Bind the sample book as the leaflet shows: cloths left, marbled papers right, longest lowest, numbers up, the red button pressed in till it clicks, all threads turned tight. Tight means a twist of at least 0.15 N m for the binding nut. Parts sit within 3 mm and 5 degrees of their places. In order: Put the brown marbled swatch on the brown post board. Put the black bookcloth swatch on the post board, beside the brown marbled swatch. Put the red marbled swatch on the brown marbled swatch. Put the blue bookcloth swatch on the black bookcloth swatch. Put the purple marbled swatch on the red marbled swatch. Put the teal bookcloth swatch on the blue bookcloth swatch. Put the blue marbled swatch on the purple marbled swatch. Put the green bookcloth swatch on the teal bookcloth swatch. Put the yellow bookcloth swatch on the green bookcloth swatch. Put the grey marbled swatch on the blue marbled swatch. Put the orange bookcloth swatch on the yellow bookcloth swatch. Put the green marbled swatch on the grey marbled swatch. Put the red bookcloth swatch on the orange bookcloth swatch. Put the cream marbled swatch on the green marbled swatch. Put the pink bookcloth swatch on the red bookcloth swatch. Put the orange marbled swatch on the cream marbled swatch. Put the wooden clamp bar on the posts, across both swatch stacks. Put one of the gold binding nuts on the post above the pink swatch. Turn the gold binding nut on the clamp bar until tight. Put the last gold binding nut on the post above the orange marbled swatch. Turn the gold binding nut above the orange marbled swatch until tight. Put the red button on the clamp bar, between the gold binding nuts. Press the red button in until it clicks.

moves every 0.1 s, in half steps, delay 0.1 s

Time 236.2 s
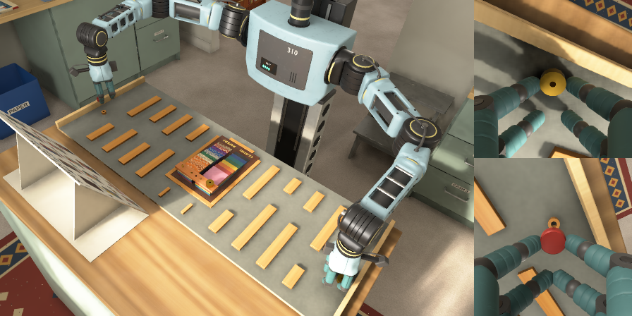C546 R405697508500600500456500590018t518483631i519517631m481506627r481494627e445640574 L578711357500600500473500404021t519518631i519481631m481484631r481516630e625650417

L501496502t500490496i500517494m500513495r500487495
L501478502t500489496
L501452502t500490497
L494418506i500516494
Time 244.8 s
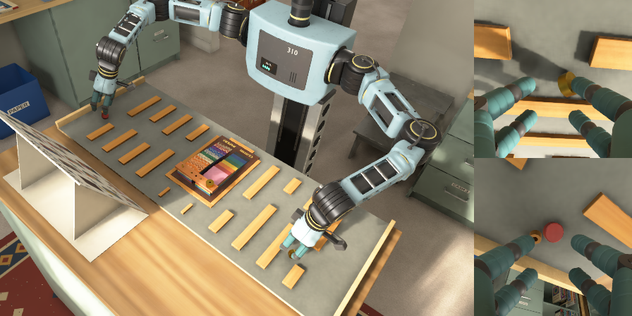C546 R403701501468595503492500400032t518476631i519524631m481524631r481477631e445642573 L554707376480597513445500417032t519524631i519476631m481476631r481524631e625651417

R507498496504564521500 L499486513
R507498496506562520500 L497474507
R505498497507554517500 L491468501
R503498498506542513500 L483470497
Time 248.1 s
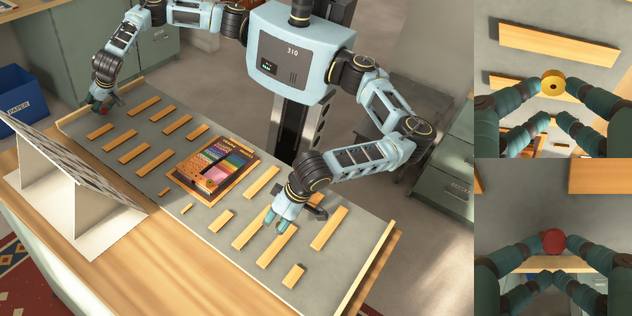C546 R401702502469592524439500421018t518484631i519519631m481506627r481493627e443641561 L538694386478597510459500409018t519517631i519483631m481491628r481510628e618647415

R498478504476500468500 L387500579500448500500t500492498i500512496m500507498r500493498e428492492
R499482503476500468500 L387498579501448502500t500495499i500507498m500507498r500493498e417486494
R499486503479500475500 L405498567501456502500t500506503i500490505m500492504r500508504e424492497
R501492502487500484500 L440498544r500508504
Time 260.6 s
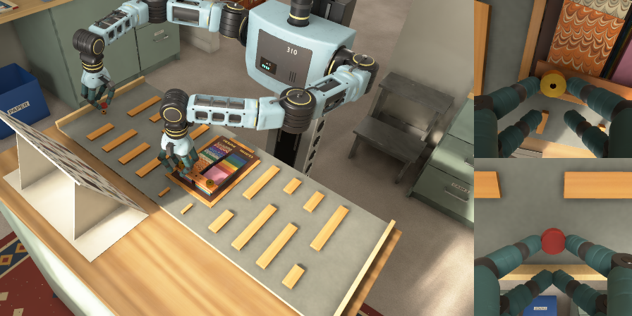C546 R401698502493600505439500421018t518483631i519518631m481506627r481493627e443641566 L475701433500600500592500461021t519519631i519481631m481482631r481519631e552646437

L501498502498520501500t500499500i500501500m500499500r500499500
L499500503500528500500t500496499i500506498m500505499r500494498
L494500506500562500500t500493497i500512495m500511496r500489496
L490500511500602500500t500490496i500516493m500514494r500486494
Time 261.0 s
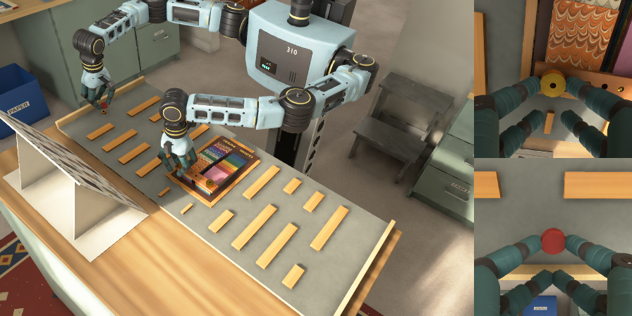C546 R401698502493600505439500421018t518483631i519518631m481506627r481493627e443641566 L474701433500600500586500448019t519518631i519482631m481485630r481514630e552646437

L489498517500632500500
L490498521500644500500t500490497i500516494m500507498
L495498525500648500500r500495498
L500498526500650500500
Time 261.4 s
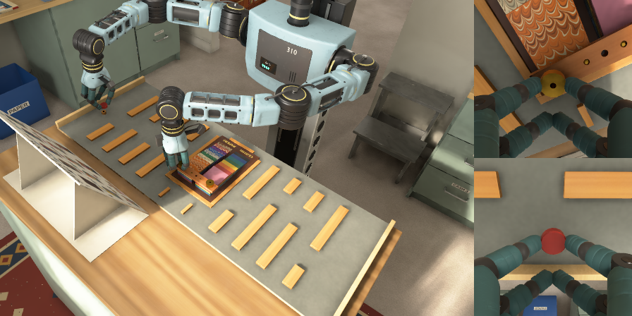C546 R401698502493600505439500421018t518483631i519518631m481506627r481493627e443641566 L472701436500600500529500404017t519517630i519483630m481494627r481506627e549646440

L508498526501650502500m500505498
L512498526501648502500
L517498522500648500500
L520498520500648500500
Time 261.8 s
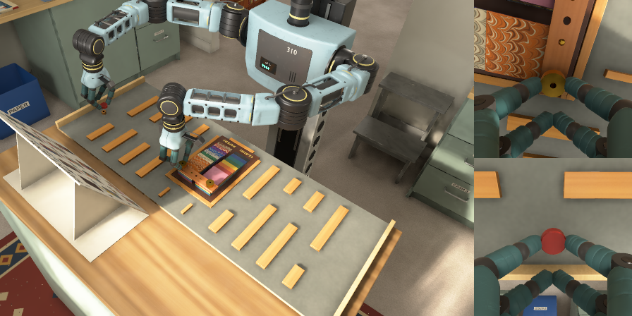C546 R401698502493600505439500421018t518483631i519518631m481506627r481493627e443641566 L473701440500600500446500416017t519517631i519483630m481494627r481507627e550646440

Rt500512495i500483493 L524498515500648500500
L527500511500648500500
L529500505500648500500
L531500499500650500500
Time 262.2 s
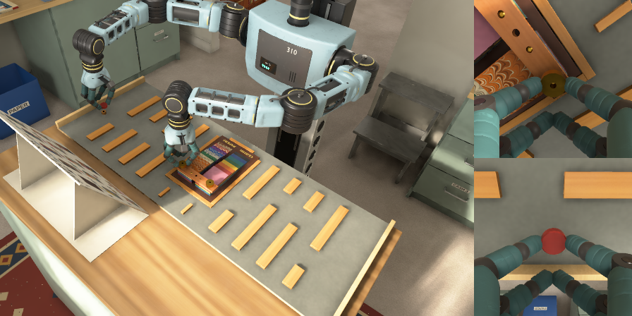C546 R401698502493600505439500421018t518484631i519518631m481506627r481493627e443641566 L476701442500600500401500486017t519517631i519483630m481494627r481507627e553646436

L529498493500650500500
L527498490500648500500
L523498485500648500500
L521500481500648500500
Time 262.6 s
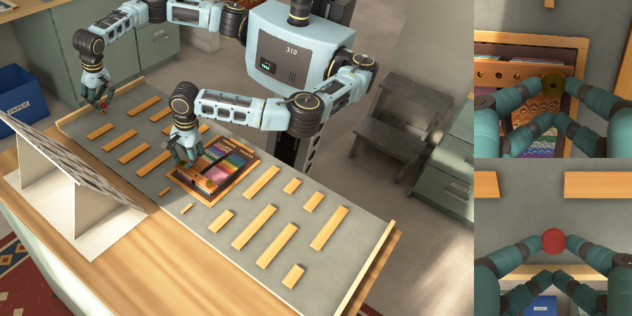C546 R401698502493600505439500421018t518484631i519518631m481506627r481493627e443641566 L480701441499600500425500566017t519517631i519484630m481494627r481507627e556646432

L516500477500648500500
L511500476499648498500
L505498475499648498500
L500498474499650498500
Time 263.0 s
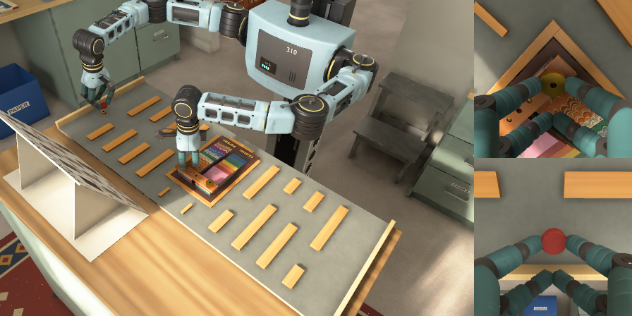C546 R401698502493600505439500421018t518484631i519518631m481506627r481493627e443641566 L482701437500600500501500600017t519517631i519484630m481494627r481507627e559646430

L495500477500650500500
L490500481500650500500
L486500485500648500500
L482500490500640500500
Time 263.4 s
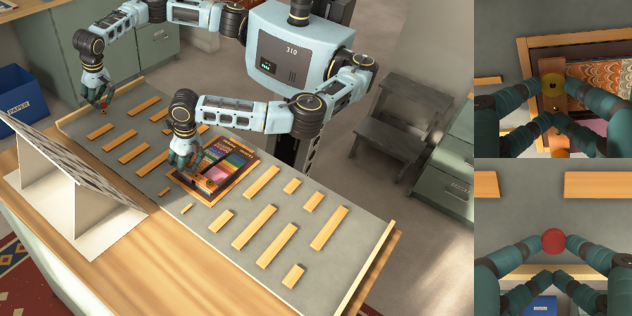C546 R401698502493600505439500421018t518484631i519518631m481506627r481493627e443641566 L480701434500600500577500564017t519516631i519483631m481494627r481507627e558646431

L487500494500600500500
L494498499498554501500
L500498500498520501500
hold
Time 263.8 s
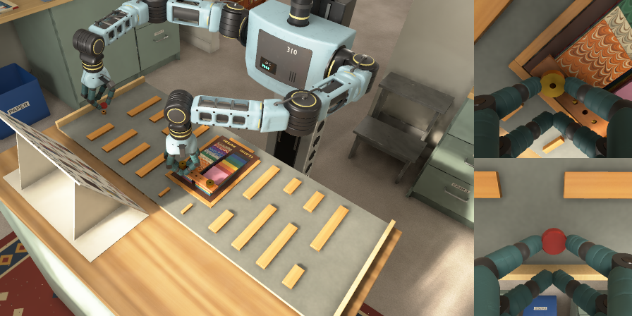C546 R401698502493600505439500421018t518484631i519518631m481506627r481493627e443641566 L478701433500600500599500515017t519516631i519483631m481494627r481507627e555646434

hold
hold
L506496501500492500500t500495498i500509497m500502499r500497499
L508494502500478500500t500499500i500499500m500499500r500499500
L514494503500440500500t500502500i500498500m500498500r500502500
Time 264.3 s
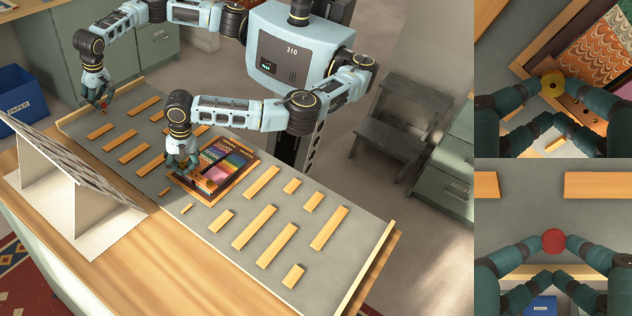C546 R401698502493600505439500421018t518484631i519518631m481506627r481493627e443641566 L478701433500600500599500515017t519517631i519483631m481494628r481507627e555646434

L519494507501402502500t500504500i500496500m500496500r500504500
L522496512501372502500t500504500i500496500m500496500r500505500
L522498515500360500500i500497500
L518500520500358500500i500499500m500492502r500507502
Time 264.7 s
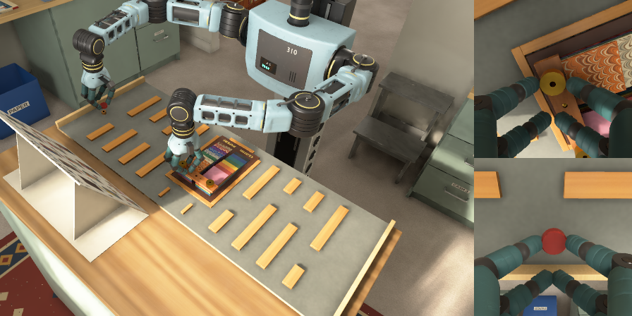C546 R401698502493600505439500421018t518484631i519518631m481506627r481493627e443641566 L480700433500600500582500557025t519520631i519479631m481490628r481510627e557645432

L514500522500358500500m500491502r500508502
L509500525500358500500m500492503r500508503
L505498526500356500500m500494502r500506502
L499498524501356502500
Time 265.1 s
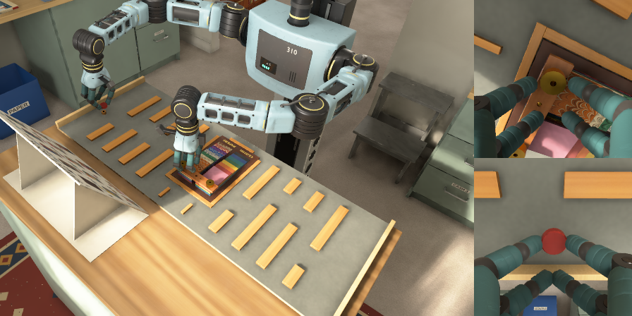C546 R401698502493600505439500421018t518484631i519518631m481506627r481493627e443641566 L482700437500600499514501599027t519521631i519478631m481482630r481518630e559645430

L494498523501358502500
L490500521501358502500
L486500519500358500500m500499500r500501500
L483500514500356500500
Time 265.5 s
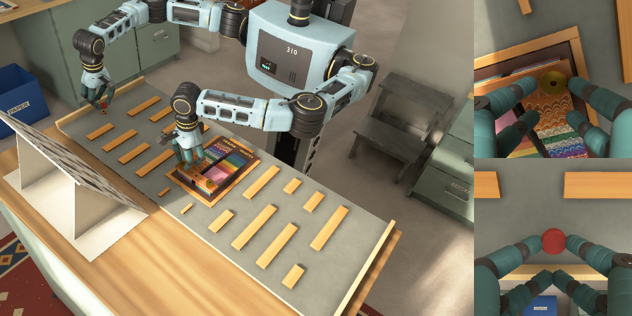C546 R401698502493600505439500421018t518484631i519518631m481506627r481493627e443641566 L481700441500600500436500577027t519521631i519478631m481479631r481521631e557645431

L479498509500356500500
L479498504500356500500
L480498499500358500500
L480498494500358500500
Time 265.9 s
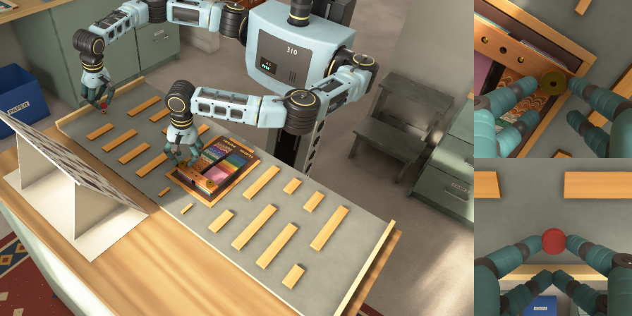C546 R401698502493600505439500421018t518484631i519518631m481506627r481493627e443641566 L477700442500600500400500504027t519521631i519478631m481478631r481522631e554645435

L483498489498358501500
L486498485498358501500
L488500482498358501500
L493500478501358502500
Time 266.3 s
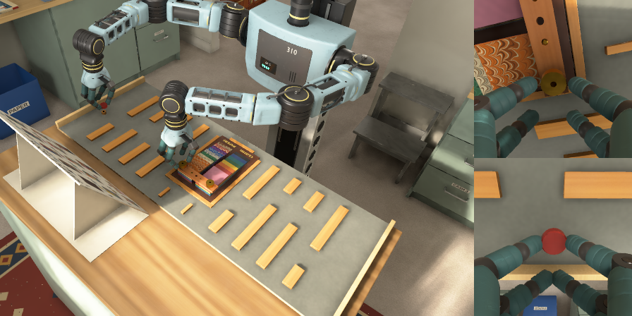C546 R401698502493600505439500421018t518484631i519518631m481506627r481493627e443641566 L474700441501600500429500430027t519521631i519478631m481478631r481522631e550645439

L497500478500358500500
L502498477500358500500
Rt500511497i500482493 L506498477500358500500
L512498478498356501500
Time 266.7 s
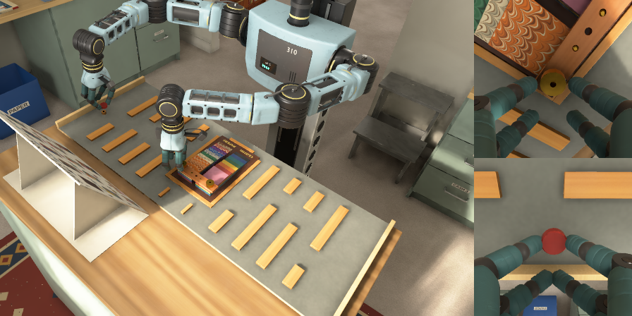C546 R401698502493600505439500421018t518484631i519518631m481506627r481493627e443641566 L472700437500600500504500400027t519521631i519478631m481478631r481522631e549645441

L517498479498356501500
L522502486500358500500
L524504489500366500500
Rt500510496i500483494m500497499r500503499 L520504494500404500500
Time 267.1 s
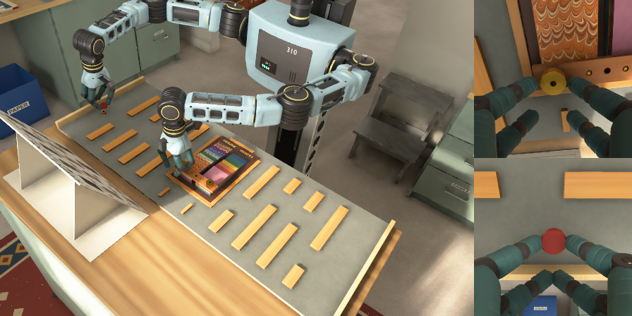C546 R401698502493600505439500421018t518484631i519518631m481506627r481493627e443641566 L474700434500600500576500435027t519521631i519478631m481478631r481522631e551645438

Ri500484494m500498499r500502499 L512502497500446500500
hold
hold
Ri500483494m500497499r500503499
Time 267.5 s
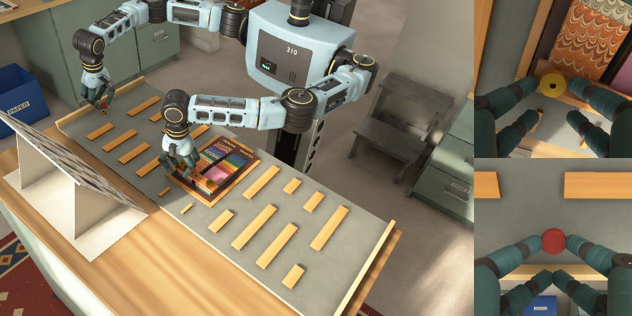C546 R401698502493600505439500421018t518484631i519518631m481506627r481493627e443641566 L476701433500600500596500473027t519521631i519478631m481478631r481522631e553645436

hold
Rt500511496i500482493m500496498r500504498 L504498502500504500500t500495500i500505500m500505500r500496500
L504498502500510500500
L502498503500514500500t500495500i500505500m500505500r500496500
L501498502500518500500t500501500i500501500m500504500r500496500
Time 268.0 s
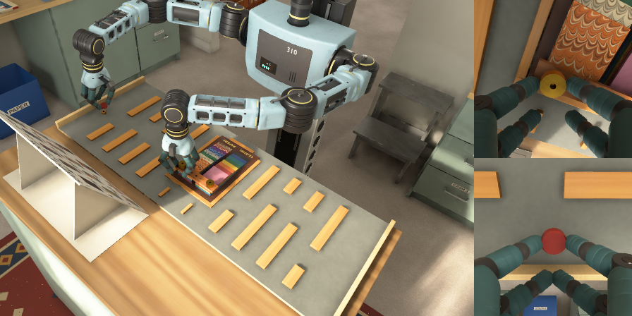C546 R401698502493600505439500421018t518484631i519518631m481506627r481493627e443641566 L476701433500600500596500471021t519518631i519481631m481481631r481519631e553645436

L501498502500520500500t500499500i500502500m500501500r500500501
L501498502500522500500t500495498i500508497m500506498r500495498
L498498504501544502500t500490497i500514495m500511496r500489496
L491498508501584502500t500489496i500517493m500514494r500485494
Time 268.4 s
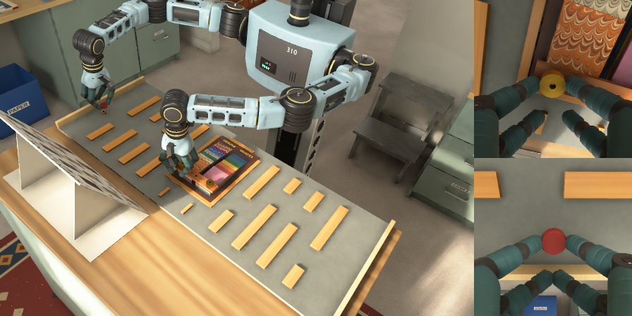C546 R401698502493600505439500421018t518484631i519518631m481506627r481493627e443641566 L475701433500600500592500461020t519517631i519482631m481485631r481517631e552645437

L487498513500622500500r500489495
L486498519498642501500t500489496i500517493m500507497
L491498523498650501500r500495498
L495498525500652500500
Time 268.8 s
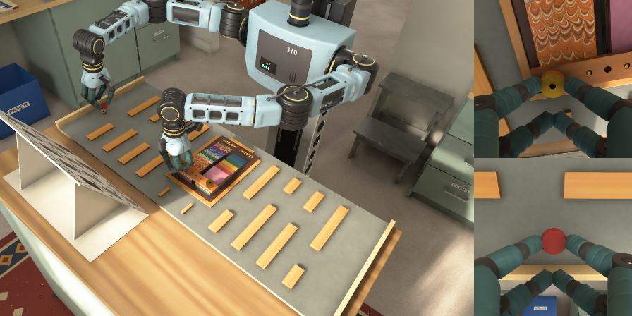C546 R401698502493600505439500421018t518484631i519518631m481506627r481493627e443641566 L473701435500600500555500417017t519516631i519483631m481494627r481507627e550646439

L501498528500652500500
L508498526500652500500
L514498525501650502500
L518498524500650500500
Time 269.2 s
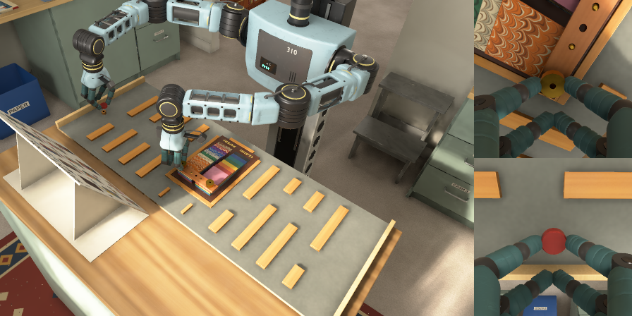C546 R401698502493600505439500421018t518484631i519518631m481506627r481493627e443641566 L472701439500600500471500404017t519516631i519483631m481495627r481507627e549646440

L522498519500650500500
L527498516500652500500
L528498510500652500500
L531498504500652500500
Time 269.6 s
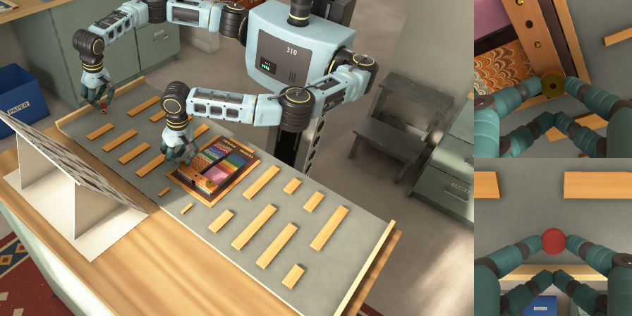C546 R401698502493600505439500421018t518484631i519518631m481506627r481493627e443641566 L475701442500600500408500461017t519516631i519483631m481495627r481507627e552645437

L531498499500650500500
L529498493500650500500
L527498487500650500500
L524498482500652500500
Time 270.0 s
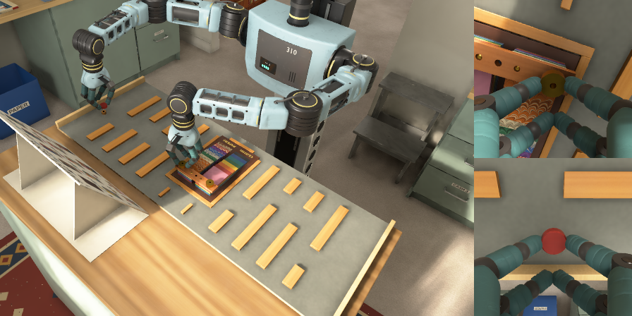C546 R401698502493600505439500421018t518484631i519518631m481506627r481493627e443641566 L479701442500600500411500546017t519516631i519483631m481495627r481507627e556645433

L520498480500652500500
L513498477499652498500
L508498476499650498500
L502498475500650500500
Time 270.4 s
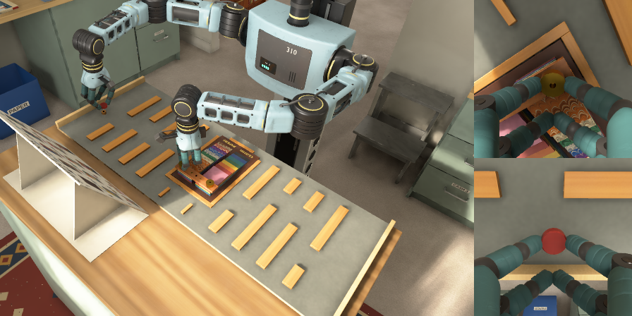C546 R401698502493600505439500421018t518484631i519518631m481506627r481493627e443641566 L482701439500600500479500598017t519516631i519483631m481495627r481507627e559646430

L498498475500650500500
L492498477500652500500
L488498482498652501500
L482498488498652501500
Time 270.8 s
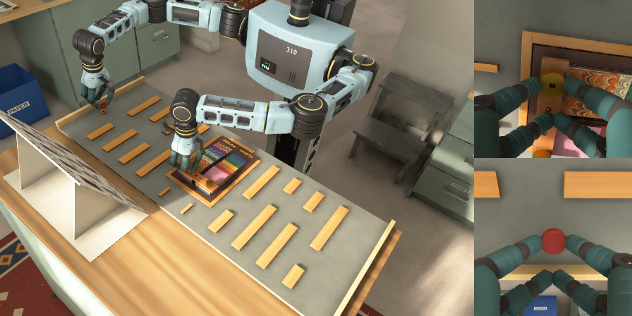C546 R401698502493600505439500421018t518484631i519518631m481506627r481493627e443641566 L481701435500600500561500579017t519516631i519483631m481495627r481507627e558646431

L484498494500626500500
L491498497500578500500
hold
hold
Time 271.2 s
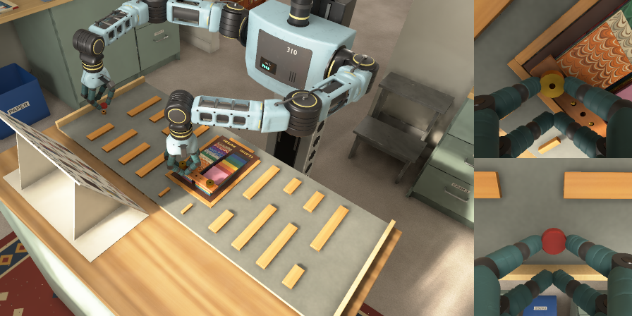C546 R401698502493600505439500421018t518484631i519518631m481506627r481493627e443641566 L478701433500600500599499517017t519516631i519483631m481495627r481507627e555646434

hold
hold
L506496501500492500500t499492497i501513495m500504498r500496498
L507492500500480500500t500497499i500504499m500501499r500499499
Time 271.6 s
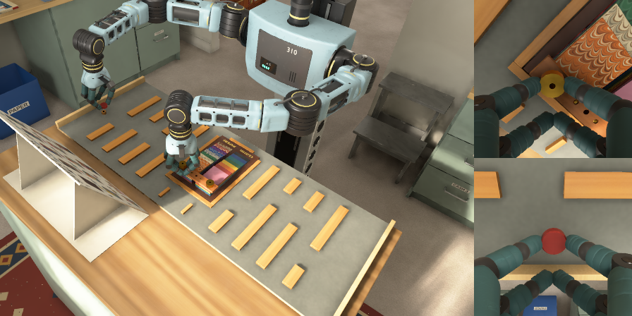C546 R401698502493600505439500421018t518484631i519518631m481506627r481493627e443641566 L478701433500600500599500513017t519516631i519483631m481495627r481507627e555646434

L514492503500442500500t500501500i500499500m500499500r500501500
L519494507500402500500t500503500i500497500m500497500r500503500
L522496512500372500500t500505500i500496500m500495501r500505501
L522498515500360500500m500496500r500504500
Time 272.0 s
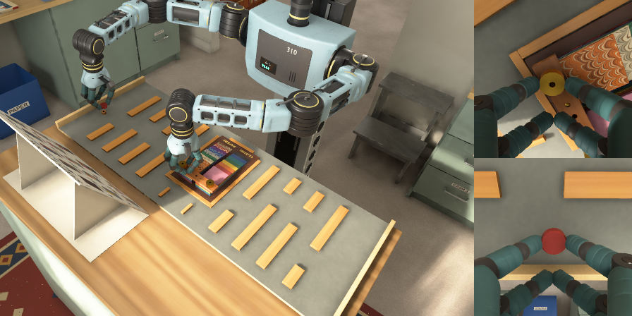C546 R401698502493600505439500421018t518484631i519518631m481506627r481493627e443641566 L479700433500600500588500548023t519519631i519480631m481492627r481509627e556645433

L518500520500358500500t500501500m500494501r500505501
L514500522500356500500t500501500i500500499m500492502r500507502
L509500525500356500500i500501500m500491503r500507503
L505498526500356500500m500493502r500507502
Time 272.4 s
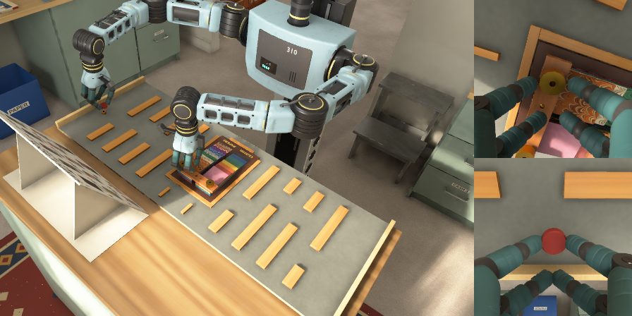C546 R401698502493600505439500421018t518484631i519518631m481506627r481493627e443641566 L482700436500600500525500597027t519521631i519478631m481485629r481516629e558645430

L499498524500358500500i500500501m500495501
L495498522500358500500m500497501r500503501
L490498521500358500500
L488498518500356500500
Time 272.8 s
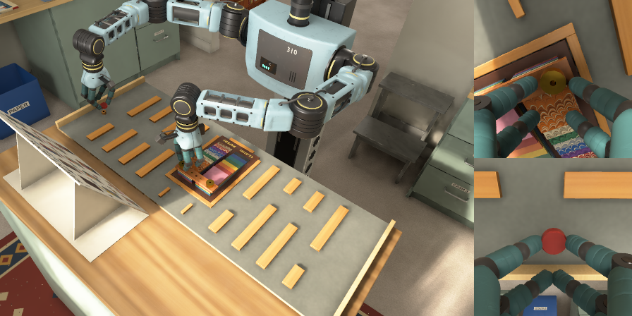C546 R401698502493600505439500421018t518484631i519518631m481506627r481493627e443641566 L481700440500600500445500584028t519522631i519478632m481479631r481521631e558645431

L483498514500356500500i500500499m500499500
L481500510500356500500
L479500504498358501500
L478500500498358501500
